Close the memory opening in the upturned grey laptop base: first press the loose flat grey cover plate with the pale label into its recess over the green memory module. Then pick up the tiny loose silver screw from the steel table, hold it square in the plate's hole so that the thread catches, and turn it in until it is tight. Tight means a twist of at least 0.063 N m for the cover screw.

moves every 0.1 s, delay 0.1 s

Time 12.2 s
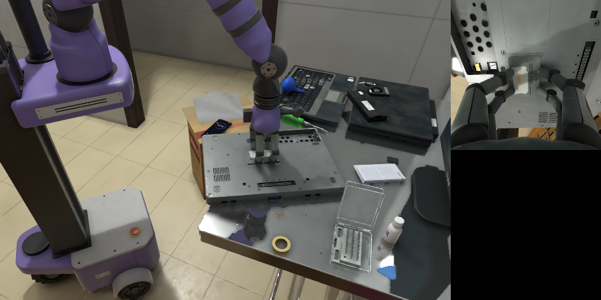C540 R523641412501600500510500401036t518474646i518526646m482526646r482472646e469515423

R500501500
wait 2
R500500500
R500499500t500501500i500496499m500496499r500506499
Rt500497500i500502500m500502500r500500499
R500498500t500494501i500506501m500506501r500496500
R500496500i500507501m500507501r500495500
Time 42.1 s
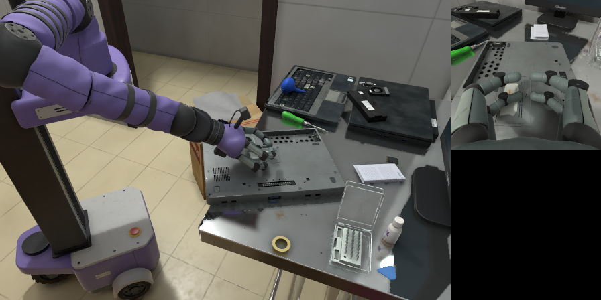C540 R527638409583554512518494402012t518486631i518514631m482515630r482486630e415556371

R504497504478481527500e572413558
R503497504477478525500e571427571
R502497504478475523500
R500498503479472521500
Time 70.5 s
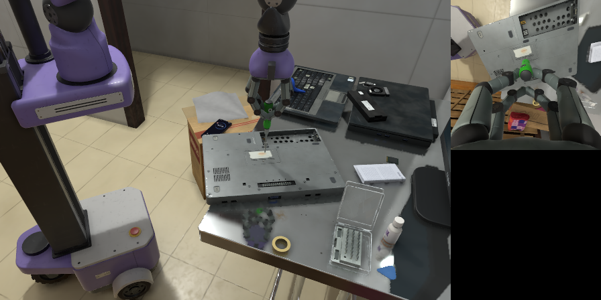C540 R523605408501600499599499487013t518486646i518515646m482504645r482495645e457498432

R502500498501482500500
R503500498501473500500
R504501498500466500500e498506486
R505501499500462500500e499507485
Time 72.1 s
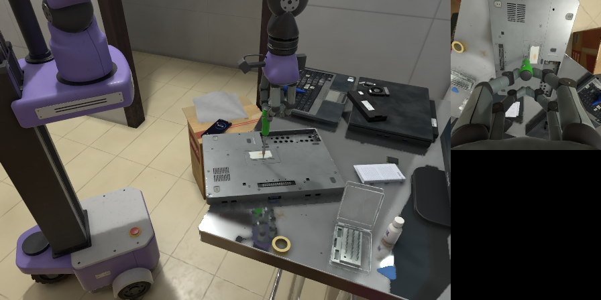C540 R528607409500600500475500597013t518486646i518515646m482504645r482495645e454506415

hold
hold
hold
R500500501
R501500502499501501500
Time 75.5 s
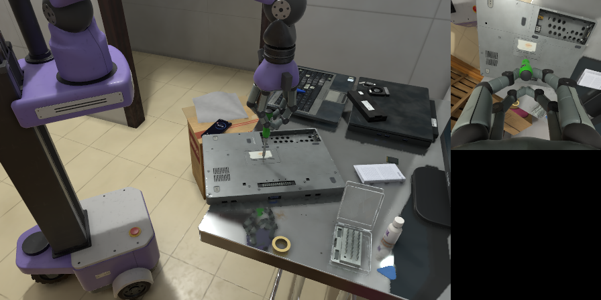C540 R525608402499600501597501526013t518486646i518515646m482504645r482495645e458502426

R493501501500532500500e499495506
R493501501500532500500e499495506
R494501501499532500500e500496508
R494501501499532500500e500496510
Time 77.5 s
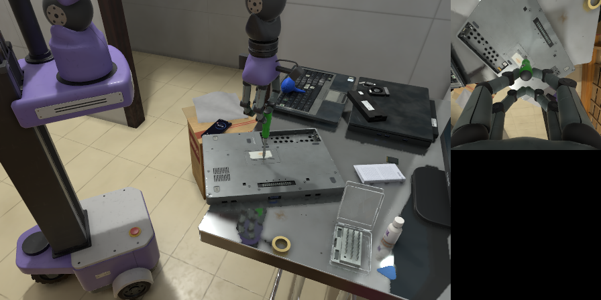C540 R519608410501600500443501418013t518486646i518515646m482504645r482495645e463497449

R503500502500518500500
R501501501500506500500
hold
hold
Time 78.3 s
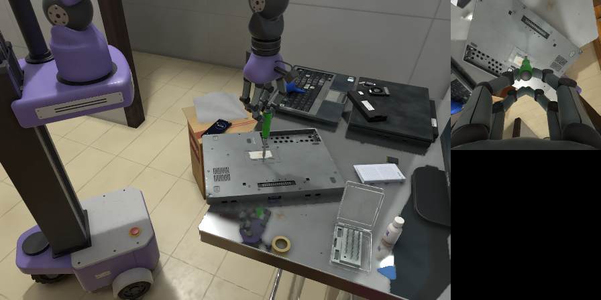C540 R520608411501600500423501436013t518486646i518515646m482504645r482495645e464498452

R496500493500452500500
R497499492500451500500
R499499492500451500500
R500500491500451500500
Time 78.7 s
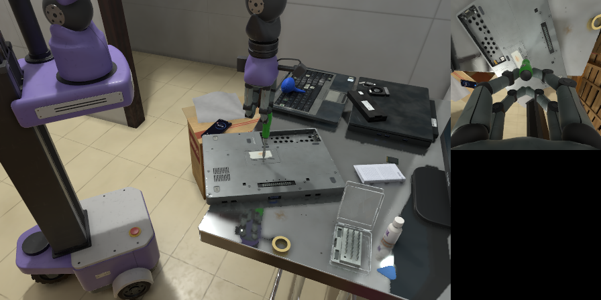C540 R518608409501600500479500402013t518486646i518515646m482504645r482495645e461497444

R501500491501451500500
R502500492501451500500
R504500493500451500500
R506500494500451500500
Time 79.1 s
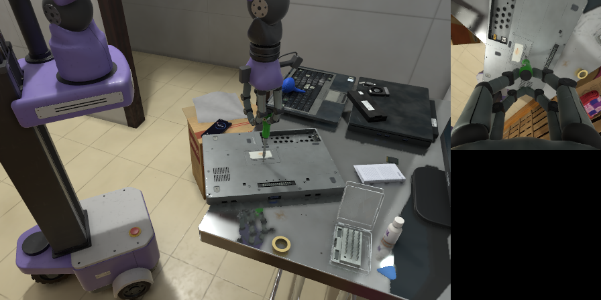C540 R519608405500600501551501414013t518486646i518515646m482504645r482495645e459498436

R507500495500450500500
R507500496500451500500
R507500498500451500500
R508500499500451499500
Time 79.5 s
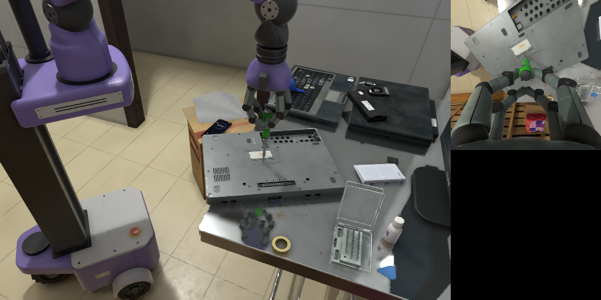C540 R522608403499600501596501472013t518486646i518515646m482504645r482495645e459500430

R508500501500451500500e497507484
R508500503500451500500
R507500504500451500500
R506500505500451500500
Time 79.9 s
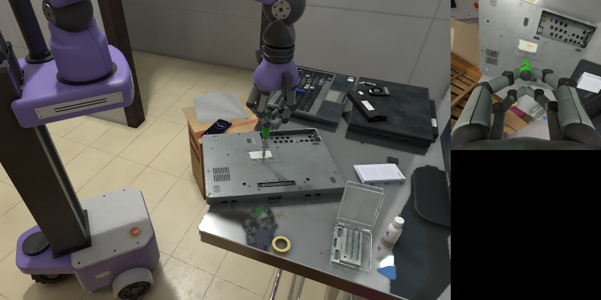C540 R525608403499600500589501545013t518486646i518515646m482504645r482495645e458503423

R505500507500451500500
R504500507500451500500
R503500508500450500500
R501500508500451500500
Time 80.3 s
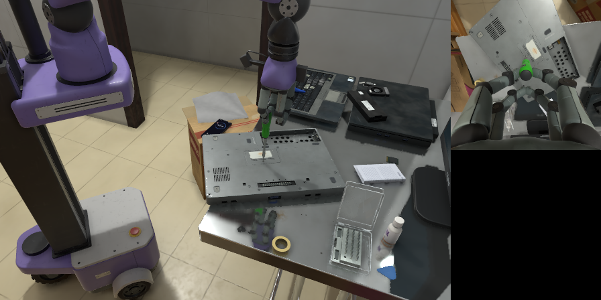C540 R528608406499600499534501594013t518486646i518515646m482504645r482495645e457505419

R499500508500451500500
R498500508500451500500
R497500508500451500500
R496500507500454500500
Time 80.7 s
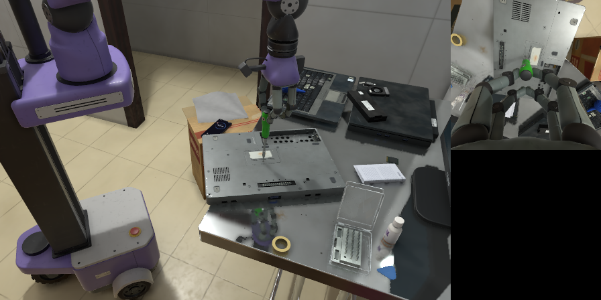C540 R528608409500600499461501592013t518486646i518515646m482504645r482495645e455506415

R497501504500472500500
R499502501501494500500
R502502498501519500500e503502500
R503502494500540500500
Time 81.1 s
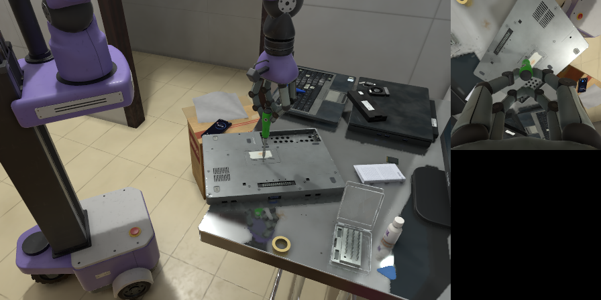C540 R527608411500600499426501568013t518486646i518515646m482504645r482495645e453507413

R503502492500549500500
R503502492500550500500
R501502491500550500500
R500502491500551500500
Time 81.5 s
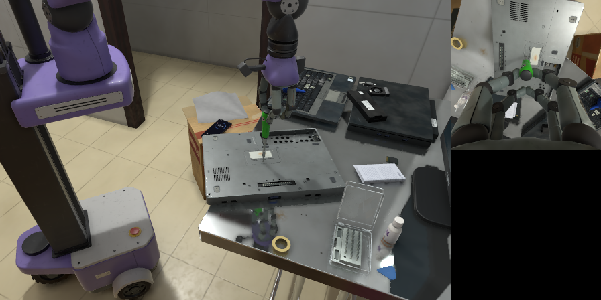C540 R528608408500600499482501598013t518486646i518515646m482504645r482495645e456506416

R498502492500551500500
R496502492500550500500
R495502493500550500500
R494502494500550499500
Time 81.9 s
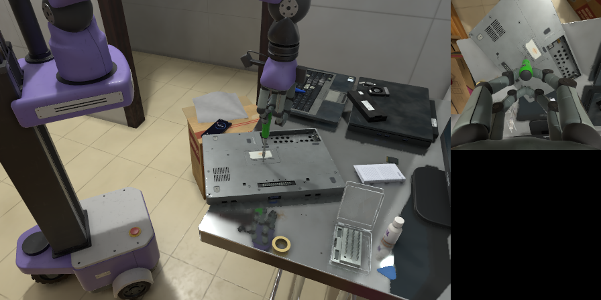C540 R527608405499600500554501584013t518486646i518515646m482504645r482495645e458504421

R493502496500550499500e500495508
R492502497500551500500
R492502498500551500500
R492502500500550500500
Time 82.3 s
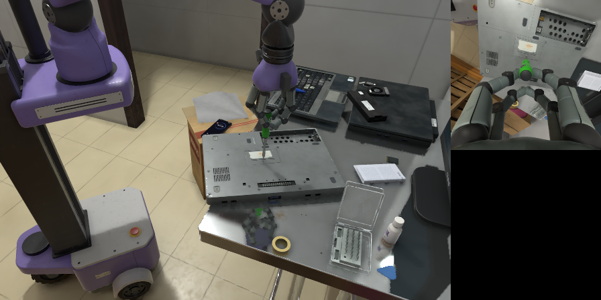C540 R524609403499600501597500525013t518486646i518515646m482504645r482495645e458502425

R491502501500550500500
R492502503500551500500
R493502505500551501500i499462476
R494502506500550501500
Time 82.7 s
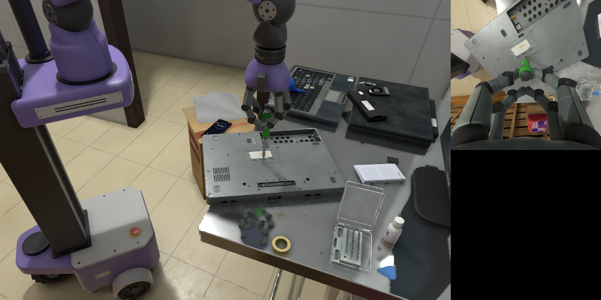C540 R521609403500600501588500452013t518486646i518515646m482504645r482495645e458499431

R495502506499550500500
R496502507499551500500
R497502508500551501500
R499502508500550501500e505500516
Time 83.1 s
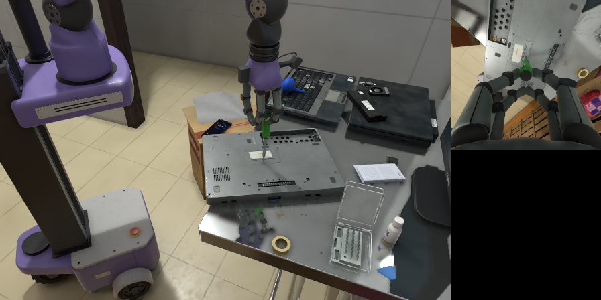C540 R519609406501600501532501405013t518486646i518515645m482504645r482495645e460497439

R501502509500550500500i499462477
R503502508500551500500
R504502507500551501500
R505502507500550501500
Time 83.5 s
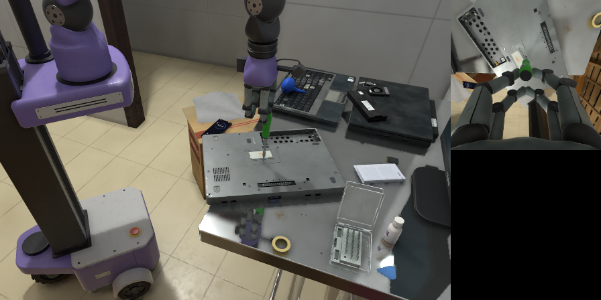C540 R519609409502600501459501409013t518486646i518515645m482504645r482495645e462497446

R506502506500550500500i499462476
R507502504500547500500i499462476
R505502502500530501500i499462477
R502502501i499462477
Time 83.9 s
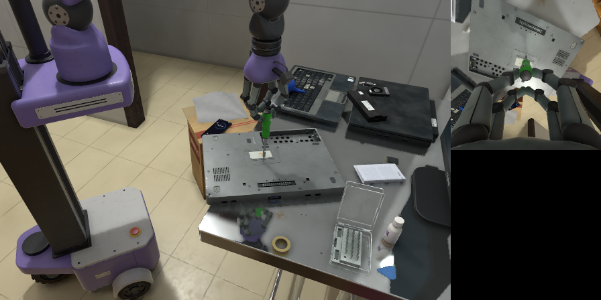C540 R521609412502600500409501459013t518486646i518515645m482504645r482495645e466499454

Ri499462477
R500502501501501500500i499462476
R500502501i499462476
Ri499462477
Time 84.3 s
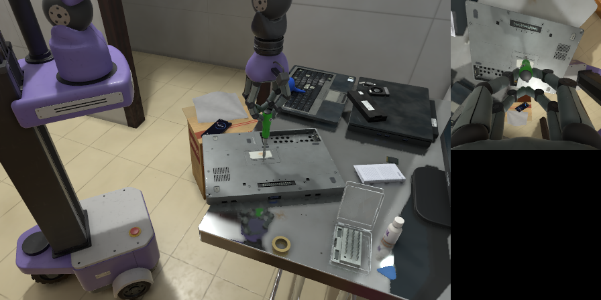C540 R522609412501600500405501468013t518486646i518515645m482504645r482495645e467500455

Ri499462477
R500500500i499462477
R499499500500497500500i499462476
R497499499500480500500i498462476
R494499497500462500500i498462476
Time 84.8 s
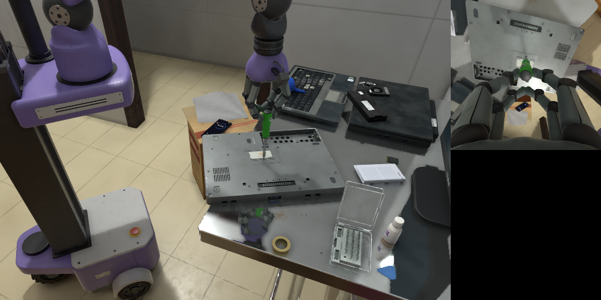C540 R522608412501600500406501466013t518486646i518515645m482504645r482495645e466500455

R493500494500453500500i498462476
R494500493500451500500i498462476
R496499493500451500500i498462476
R497499492500451500500i498462476
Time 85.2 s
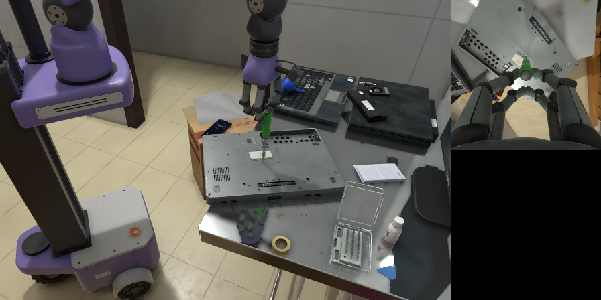C540 R519608410501600500446501416013t518486646i518515645m482504645r482495645e463498449

R499500492500451500500i498462476e492499479
R500500492500451500500i498462476
R502499491500451500500i498462476
R503500492500451500500i498462476
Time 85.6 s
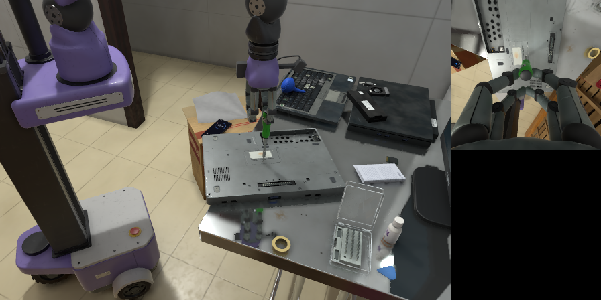C540 R518608407500600501518501402013t518486646i518515645m482504645r482495645e460497440

R504500493500451500500i498462476
R505500494500451500500i498462476
R507500495500452500500i498462476
R508500496500452500500i498462476
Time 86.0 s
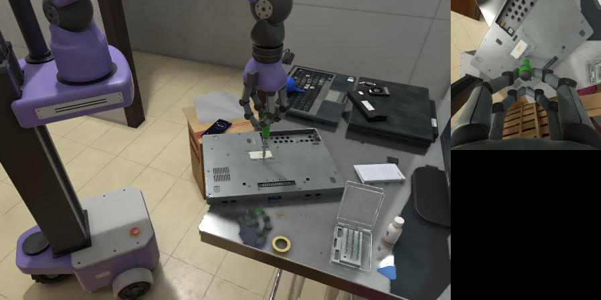C540 R520608404500600501580501440013t518486646i518515645m482504645r482495645e459499433

R508500498500451500500i498462476
R508500500500451500500i498462476
R508500501500451500500i498462476
R507500503501451500500i498462476
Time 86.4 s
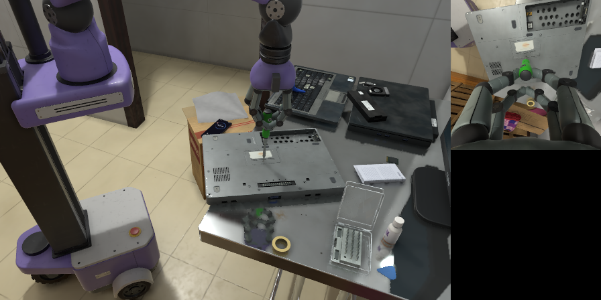C540 R524608403499600500599501510013t518486646i518515645m482504645r482495645e458501427

R507500504501451500500i498462476
R506500505500451500500i498462476e497506486
R505499506500451500500i498462476
R504500507500451499500i498462476
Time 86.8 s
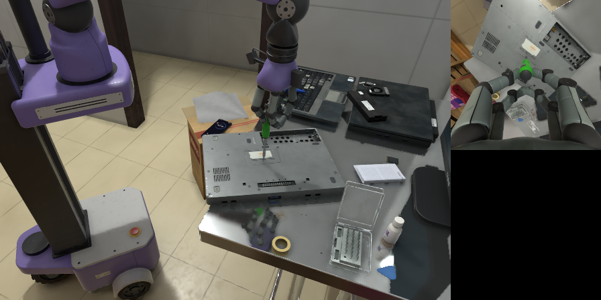C540 R527608404499600500566501576013t518486646i518515645m482504645r482495645e458504421

R503500508500451499500i498462476
R501500508500452500500i498462476
R499500508500452500500i498462476
R498499509500451500500i498462476
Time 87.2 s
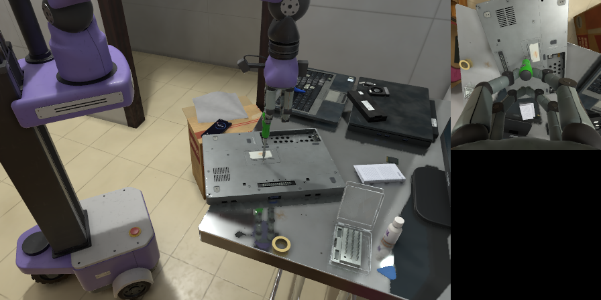C540 R528608407500600499497501600013t518486646i518515645m482504645r482495645e456506417

R496500508500451500500i498462476
R496500507500455500500i498462476
R497501504500472500500i498462476
R499502501500493500500i498462476
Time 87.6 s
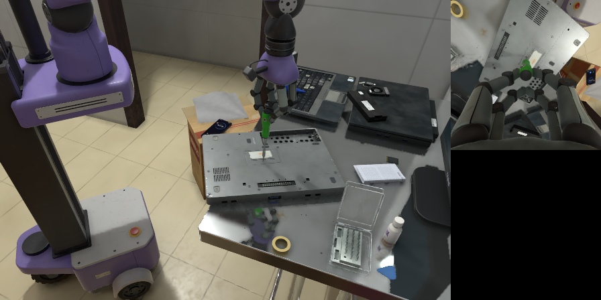C540 R527608411500600499431501573013t518486646i518515645m482504645r482495645e453506413

R502502497500519500500i498462476
R504502494501540500500i498462476
R504502493501549500500i498462477e507501507
R503502492500550500500i498462477
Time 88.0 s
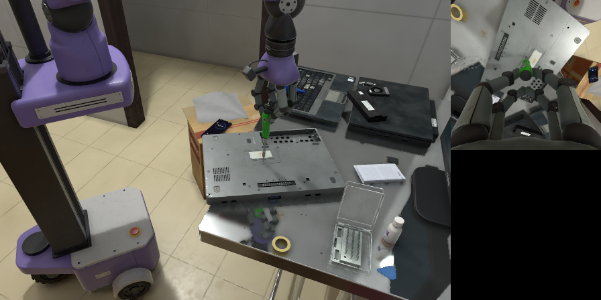C540 R527609410500600499448501585013t518486646i518515645m482504645r482495645e454506415

R500502491500550500500i498462477
R499502492500551500500i498462477
R498502492500551500500i498462477
R497502492500551500500i498462477
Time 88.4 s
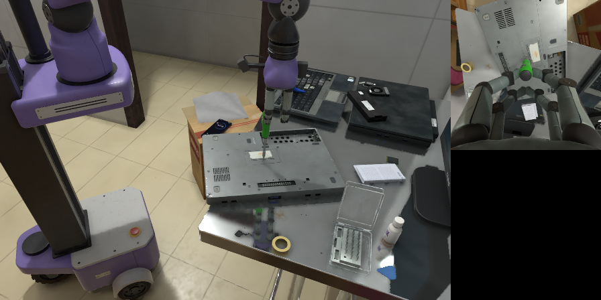C540 R528609406499600499520501598013t518486646i518515645m482504645r482495645e457505419

R495502493500551500500i498462477
R494502494500550500500i498462477
R493502495500550500500i498462477
R492502497500551500500i498462477
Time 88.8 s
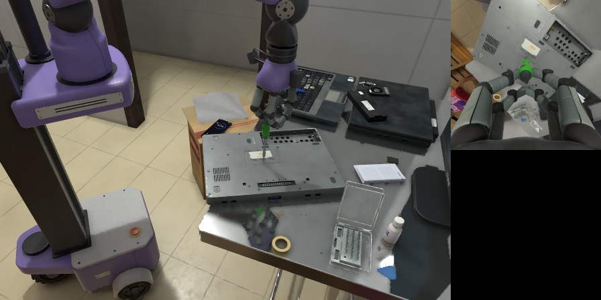C540 R526609403499600500581501559013t518486646i518515645m482504645r482495645e458504423

R491502499500551500500i498462477
R492502500500551500500i498462477
R492502501499551500500t501525487i498462477e500494511
R492502502499551500500i498462477e500494512
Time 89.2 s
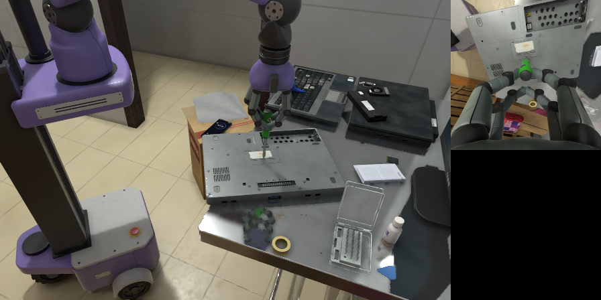C540 R523609403499600501599501488013t518486646i518515645m482504645r482495645e459501429

R492502504500551500500i498462477
R493502506500551500500i498462477
R495502507500550500500i498462477
R496502507500550501500i498462477
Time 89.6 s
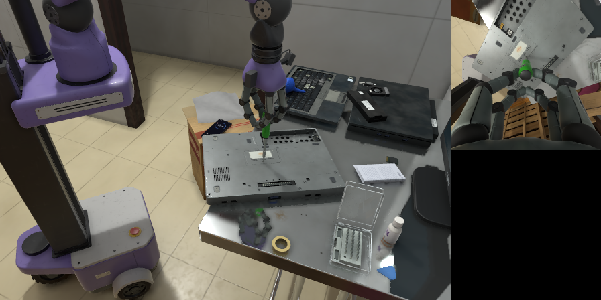C540 R519609404500600501564501423013t519486646i518515645m482504645r482495645e459498435

R498502508500551501500i498462477
R499502508500551501500i498462477
R501502508500551501500i498462477
R503502508500551500500i498462477
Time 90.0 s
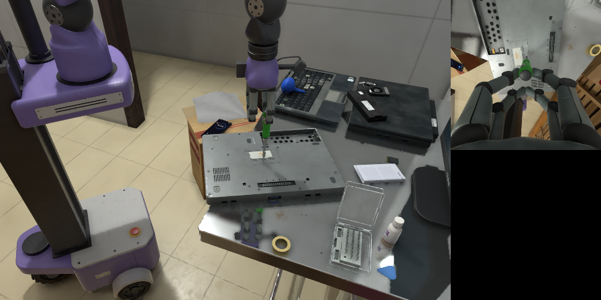C540 R518609408501600501495501400013t519486646i518515645m482504645r482495645e461497443

R504502508499550500500i498462477
R505502507500550501500i498462477
R506502506500551501500i498462477
R507502504500548501500i498462477
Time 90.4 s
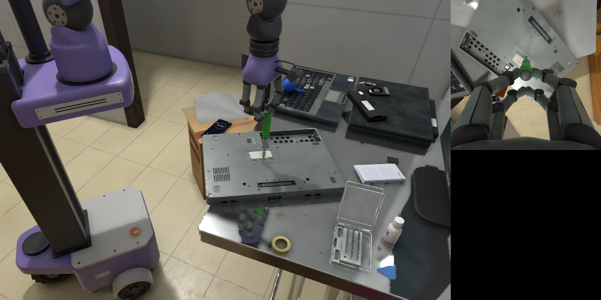C540 R520609411501600500429501430013t519486646i518515645m482504645r482495645e464498451

R505502502500530500500i498462477
R502502501500511500500i498462477
Ri499462477
Ri499462477
